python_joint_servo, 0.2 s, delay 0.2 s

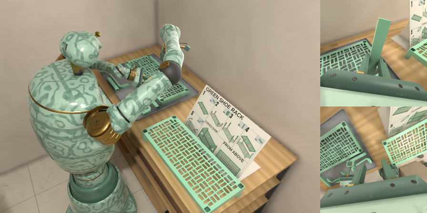R joints 125 4 -103 67 154 -111 112, 528 1 1108, -1 -1 -100, -26 -97 1, 45. L joints 47 58 -59 130 29 -51 51, 516 155 941, 77 -45 -45, -58 -78 -23, 24. Torso joints 291. Base. Camera -68 -850 1825, 39 62 -68, 84 -54 -1
right.servo_j([2.179, 0.070, -1.791, 1.167, 2.687, -1.944, 1.947])
right.gripper.move(0.045)
left.servo_j([0.818, 1.020, -1.036, 2.264, 0.504, -0.885, 0.883])
left.gripper.move(0.024)
torso.move(0.291)
base.move(0.000, 0.000, 0.000)

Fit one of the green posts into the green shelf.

right.servo_j([2.179, 0.072, -1.791, 1.169, 2.686, -1.943, 1.947])
left.servo_j([0.571, 0.519, -0.939, 2.195, -0.083, -1.102, 1.174])
left.gripper.move(0.000)
